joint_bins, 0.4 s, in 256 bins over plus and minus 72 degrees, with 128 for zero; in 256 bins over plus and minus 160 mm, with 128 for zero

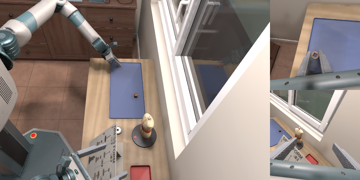R joints 42 38 -12 131 -120 81 4, 629 -189 401, 71 55 -43, 67 -72 17, 128. L joints 84 80 -121 103 -139 40 78, 548 619 28, 47 21 -86, 41 -91 0, 25. Torso joints 723. Base. Camera 666 -423 1189, 2 58 -81, 99 9 8

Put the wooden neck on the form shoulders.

128 128 128 128 128 128 128 255 132 131 130 131 133 132 122 2 128 128 128 128
